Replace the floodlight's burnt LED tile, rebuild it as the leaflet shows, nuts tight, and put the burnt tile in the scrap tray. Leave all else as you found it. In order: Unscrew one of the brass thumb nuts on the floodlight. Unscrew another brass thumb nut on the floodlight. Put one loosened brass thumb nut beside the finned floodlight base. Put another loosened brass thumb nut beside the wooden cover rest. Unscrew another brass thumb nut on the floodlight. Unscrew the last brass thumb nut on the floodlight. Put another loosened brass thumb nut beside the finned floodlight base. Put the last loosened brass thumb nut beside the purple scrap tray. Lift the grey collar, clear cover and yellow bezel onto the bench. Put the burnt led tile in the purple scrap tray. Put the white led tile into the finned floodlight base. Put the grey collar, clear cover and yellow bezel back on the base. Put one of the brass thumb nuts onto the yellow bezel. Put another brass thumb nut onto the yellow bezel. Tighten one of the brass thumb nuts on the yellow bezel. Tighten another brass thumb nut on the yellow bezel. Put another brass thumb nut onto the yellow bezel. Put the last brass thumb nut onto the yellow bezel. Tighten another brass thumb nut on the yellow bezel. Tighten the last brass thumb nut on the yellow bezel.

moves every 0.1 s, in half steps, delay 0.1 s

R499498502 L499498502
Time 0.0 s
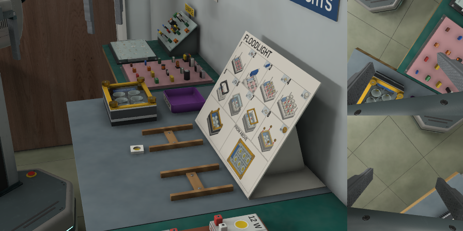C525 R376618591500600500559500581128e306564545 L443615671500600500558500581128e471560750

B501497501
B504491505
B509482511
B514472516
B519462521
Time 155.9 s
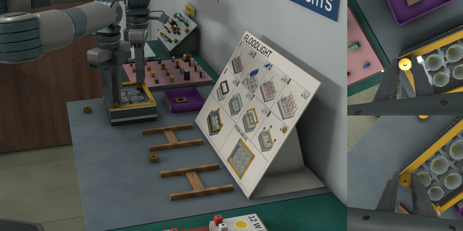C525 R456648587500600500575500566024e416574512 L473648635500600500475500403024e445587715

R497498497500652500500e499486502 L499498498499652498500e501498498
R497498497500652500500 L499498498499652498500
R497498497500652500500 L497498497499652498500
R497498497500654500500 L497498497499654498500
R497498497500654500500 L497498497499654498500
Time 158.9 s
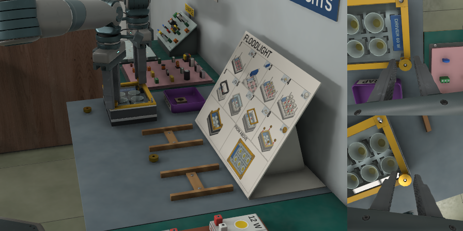C525 R456649587500600500492500400035e416567513 L473649635500600500450500587035e445587715

R498498499500346500500 L498498499500346500500
R498498499500348500500 L498500499500346500500
R498498499500346500500 L498500499500346500500
R498498499500348500500 L498498499500348500500
R496498499500348500500 L498498499500348500500e503496495
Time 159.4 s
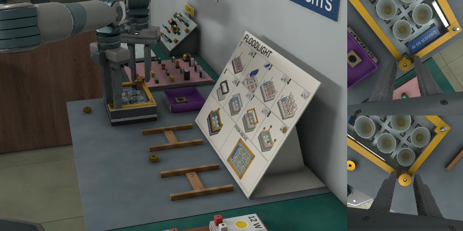C525 R456648586500600500580500440035e416571512 L473649635500600500400500504035e445587715

R498498499500348500500 L498496499500348500500
R498498499500348500500 L498496499500348500500
R498498499500346500500 L498498499500346500500
R498498499500346500500e502514501 L498498499500346500500
R498500499500346500500 L498498501502346499500
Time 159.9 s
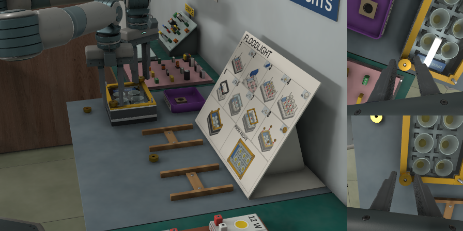C525 R456648586500600500594500535035e416574512 L473649635500600499443499418035e445587715

R498498499500348500500 L498498501502348499500
R498498499500348500500 L498498499500348500500e503498495
R498498499500348500500 L498498499500348500500
R498498499500348500500 L498498499500348500500
R498498499500346500500 L498498499500346500500
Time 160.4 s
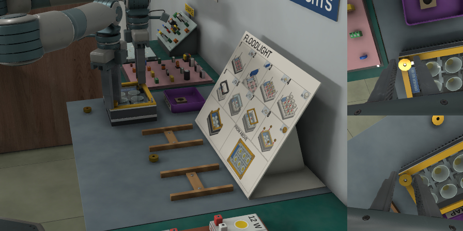C525 R456648586500600500520500598035e416576511 L473649635500600500539500408035e445587715

R498498499500346500500 L498498499500346500500
R498498499500354500500e504510505 L498498499500354500500e503498497
R498498499500392500500 L498498499500392500500
R498498499500436500500 L498496499500436500500
hold
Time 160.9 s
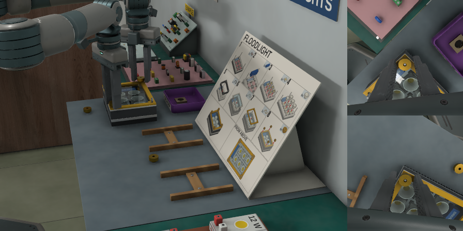C525 R456648586500600500435500576035e416578511 L473649635500600500597500474035e445587715

R498498499500490500465 L498496499500490500465
hold
hold
hold
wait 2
R498498499499544498500 L498498499500544500500
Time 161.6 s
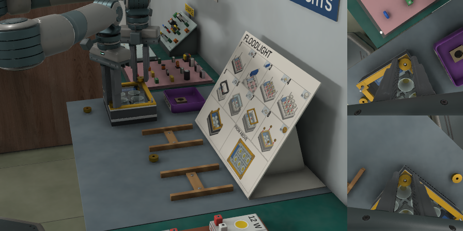C525 R456648586500600500430500571024e416578511 L473649635500600500598500482024e445586715

R498498499499590498500 L498498499500590500500
R498498499500628500500 L498498499502628499500
R498498499500644500500e502490506 L498498499502644499500
R498498499500650500500 L498498499499650498500
R498498499500652500500 L498498499500652500500e503498495
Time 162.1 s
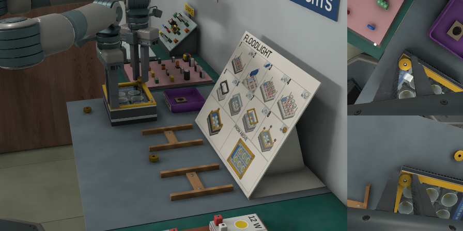C525 R456648587500600500485500599024e416577511 L473649635500600500569500427024e445587715

R498498499500652500500 L498498499500652500500
R498498499500652500500 L498498499499652498500
R498498499500654500500 L498498499499654498500
R498498499500654500500 L498498499499654498500
R497498497500654500500e499482504 L498498499500654500500e501500498
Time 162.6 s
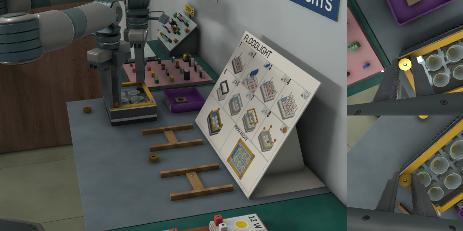C525 R456649587500600500575500566024e416575511 L473649635500600500475500403024e445587715

R497498497500654500500 L498498499500652500500
R497498497500652500500 L498498499500652500500
R497498497500652500500 L498498499500652500500
R497498497500652500500 L497498497500654500500
R497498497500654500500 L497498497500654500500e501500498
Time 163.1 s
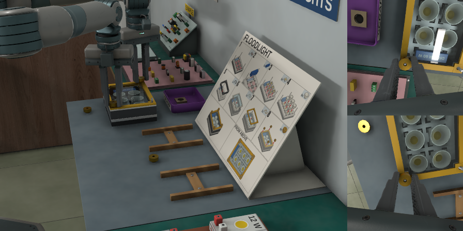C525 R456649587500600500596500472024e416571512 L473649635500600500405500469024e445587715

R495498497500654500500 L497498497500654500500
R495498497500654500500 L497498497500654500500
R495498497500652500500 L497498497500652500500
R495498497500652500500 L497498497500652500500
R495498497500652500500e501482510 L497498497500652500500e504500499
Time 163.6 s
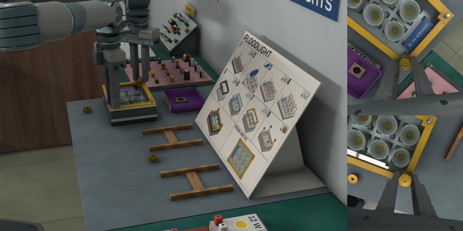C525 R456649587500600500527500404024e416568513 L473649635500600500423500564024e445588715

R495498497500654500500 L497498497500654500500
R496498499500654500500 L497498497500654500500
R496498499500654500500 L497498497500654500500
R496498499500652500500 L498498499500652500500
R496498499500646500500e499478511 L498498499500646500500e501500498
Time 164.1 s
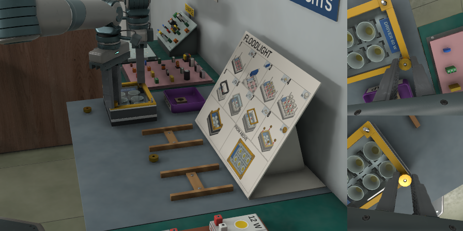C525 R456649587500600500433500426024e415564514 L473649635500600500513500599024e445588715

R496498499500608500500 L496498499500608500500
R496498499500564500511 L498498499500566500511
hold
hold
hold
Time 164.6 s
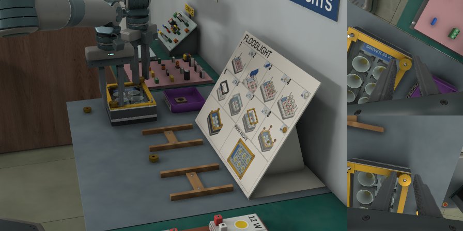C525 R456649587500600500403500474035e415561515 L473649635500600500565500576035e445587715

R498498499499494498500 L498498499500492500500
R498498499500456500500 L498498499500454500500
R498498499500412500500 L496498499500410500500
R498500499500376500500 L496498499500376500500
R498500499500358500500 L498498499500358500500
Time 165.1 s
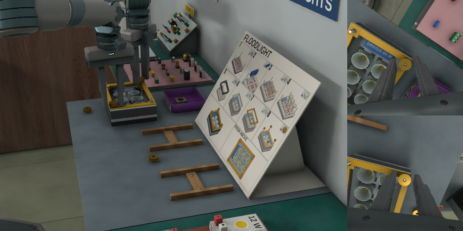C525 R456649587500600500413500451035e415563514 L473649635500600500544500590035e445588715

R498498499500352500500 L498498499500352500500e501498498
R498498499500348500500 L498496499500348500500
R498498499500348500500 L498496499500348500500
R498498499502348499500 L498498499500348500500
R498498499502348499500 L498498499500348500500
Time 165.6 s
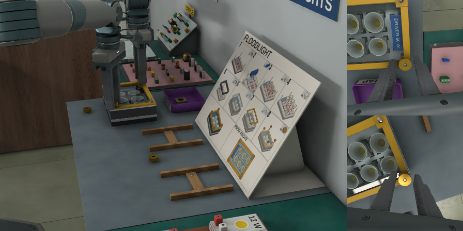C525 R456649587500600499492500400035e416568513 L473649635500600500450500587035e445587715

R498498499500346500500e501520496 L498498499500346500500e501498498
R498498499500346500500 L498496499500346500500
R498498499500346500500 L498496499500346500500
R498498501500348500500 L498498499500348500500
R498498499500348500500 L498498499500348500500
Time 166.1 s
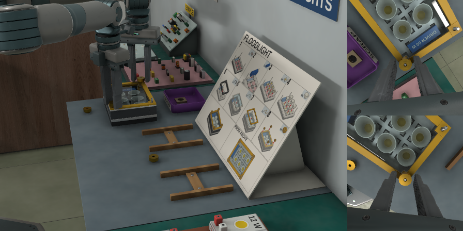C525 R456649587500600500580500440035e416571512 L473649635500600500400500504035e445587715

R498498499500348500500 L498498499500348500500
R498498499500348500500e502514501 L498498499500346500500e501498498
R498498499500346500500 L498498499500346500500
R498498499500346500500 L498498499500346500500
R498500499500346500500 L498498499500348500500
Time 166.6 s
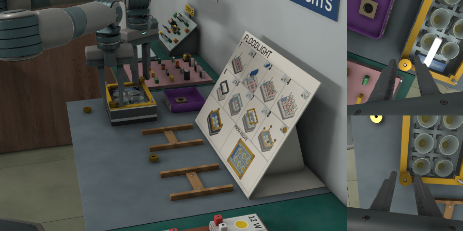C525 R456649587500600500594500535035e416574511 L473649635500600499443499418035e445587715

R498500499500348500500 L498498499500348500500
R498498499500348500500 L498498499500348500500e503498495
R498498499500348500500 L498498499500348500500
R498498499500348500500 L496496499500348500500
R498498499500348500500e504510505 L496496499500346500500
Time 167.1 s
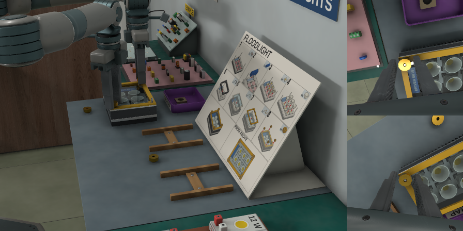C525 R456649587500600500520500598035e416577511 L473649635500600499539499408035e445587715

R498498499500348500500 L498498499500346500500
R498498499500354500500 L498498499501354502500
R498498499500390500500 L498498499501392502500
R498498499 L498498499500436500500
hold
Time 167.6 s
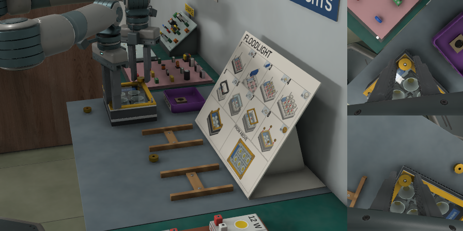C525 R456649586500600500435500576035e416578511 L473649635500600500597500474035e445587715

R498498499499490498465 L498498499500490500465
hold
R498498499
hold
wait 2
R498498499500544500500 L498498499500544500500e503494495
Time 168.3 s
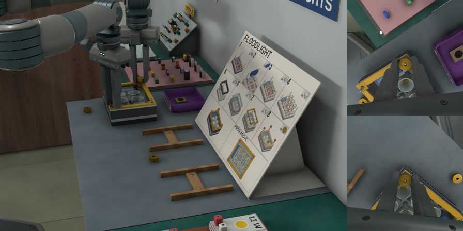C525 R456649586500600500430500571024e416578511 L473649635500600500598500482024e445587715

R498498499500590500500 L498498499500590500500
R498498499500628500500 L498498499502628499500
R498498499500644500500e502490506 L498498499502644499500
R498498499500650500500 L498498499502648499500
R498498499500652500500 L498498499500650500500
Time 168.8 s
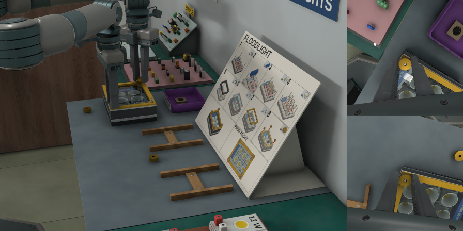C525 R456649587500600500485500599024e416577511 L473649635500600500569500427024e445587715

R498498499500652500500 L498498499500652500500
R498498499500652500500 L498498499500652500500e501500498
R498498499500652500500 L499498498500654500500
R498498499500652500500 L499498498500652500500
R497498497500652500500e499482504 L499498498499652498500
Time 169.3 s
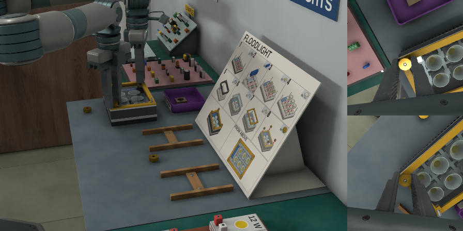C525 R456649587500600500575500566024e416575511 L473649635500600500476500403024e445587715

R497498497500652500500 L499498498499652498500
R497498497500652500500 L499498498499652498500e501498498
R497498497500652500500 L499498498499654498500
R497498497500654500500 L497498497499654498500
R497498497500654500500 L497498497499652498500
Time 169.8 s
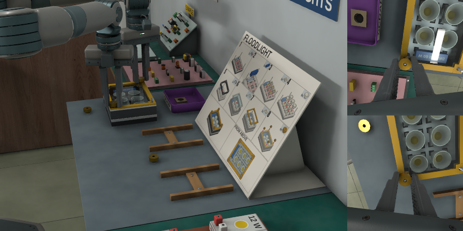C525 R456649587500600500596500472024e416571512 L473649635500600500405500468024e445587715

R495498497500654500500 L497498497499652498500
R495498497500652500500 L497498497499652498500
R495498497500652500500 L497498497499654498500e500500500
R495498497500652500500 L497498497499654498500
R495498497500652500500 L497498497500652500500
